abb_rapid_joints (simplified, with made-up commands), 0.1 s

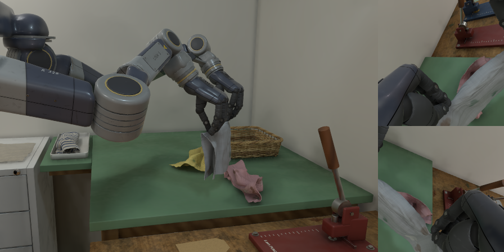R joints -11 80 -65 68 32 -97 75, 567 113 185, 5 6 -100, 98 -17 4, 0, tips 15 39 123, 22 47 125, 4 43 124, -12 47 122, -28 49 110. L joints 43 73 -49 65 74 -82 -22, 627 276 186, -1 -8 -100, -83 56 -4, 0, tips 15 -44 122, 22 -49 125, 6 -46 125, -12 -47 122, -28 -48 110. Torso joints 525. Base. Camera 472 -772 385, 4 98 -21, 100 -3 2
T_ROB_R: MoveAbsJ [-10.9,80.3,-65.1,67.5,31.8,-96.5,75.3], v10, fine, tool0;
T_ROB_R: g_MoveTo 0.0;
T_ROB_R: Set_thumb [15.3,38.5,122.8];
T_ROB_R: Set_index [21.5,47.4,124.7];
T_ROB_R: Set_middle [4.0,43.2,123.8];
T_ROB_R: Set_ring [-12.4,46.6,121.5];
T_ROB_R: Set_little [-28.0,49.1,109.6];
T_ROB_L: MoveAbsJ [42.9,73.5,-49.5,64.6,74.0,-81.6,-22.4], v10, fine, tool0;
T_ROB_L: g_MoveTo 0.0;
T_ROB_L: Set_thumb [14.8,-44.1,122.4];
T_ROB_L: Set_index [22.0,-48.8,125.2];
T_ROB_L: Set_middle [5.6,-46.4,125.1];
T_ROB_L: Set_ring [-12.4,-47.2,121.9];
T_ROB_L: Set_little [-28.0,-48.4,109.5];
Set_torso [524.7];
Set_base [0.0,0.0,0.0];

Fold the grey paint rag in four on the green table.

T_ROB_R: MoveAbsJ [-10.9,80.3,-65.2,67.4,31.7,-96.5,75.2], v10, fine, tool0;
T_ROB_R: Set_thumb [19.9,69.8,105.1];
T_ROB_R: Set_index [17.9,26.1,113.2];
T_ROB_R: Set_middle [5.3,36.4,119.6];
T_ROB_R: Set_ring [-12.4,47.4,121.5];
T_ROB_R: Set_little [-27.9,49.1,109.6];
T_ROB_L: MoveAbsJ [42.9,73.5,-49.4,64.5,74.0,-81.5,-22.4], v20, fine, tool0;
T_ROB_L: Set_thumb [20.6,-75.6,103.7];
T_ROB_L: Set_index [18.0,-27.0,113.8];
T_ROB_L: Set_middle [4.8,-36.2,118.8];
T_ROB_L: Set_ring [-12.4,-47.4,121.9];
T_ROB_L: Set_little [-27.9,-48.4,109.5];
Set_base [-0.2,0.0,0.1];
